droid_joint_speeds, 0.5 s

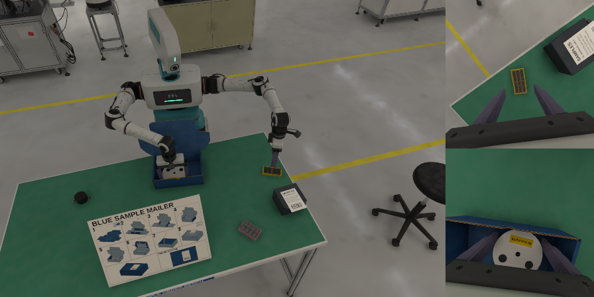R joints 101 10 -104 71 -76 82 59, 524 -26 19, 0 0 -100, 1 -100 0, 117. L joints 120 51 -124 55 -69 92 72, 536 491 113, 0 -1 -100, 95 -30 0, 78. Torso joints 255. Base. Camera 1448 127 1182, -69 8 -72, 12 99 -1

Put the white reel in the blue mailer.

[-0.01, 0.00, -0.01, 0.00, 0.00, 0.00, 0.00, 0.00, 0.00, 0.00, 0.00, 0.00, 0.00, 0.00, 0.00, 0.39, 0.000, 0.000, 0.000, 0.000]
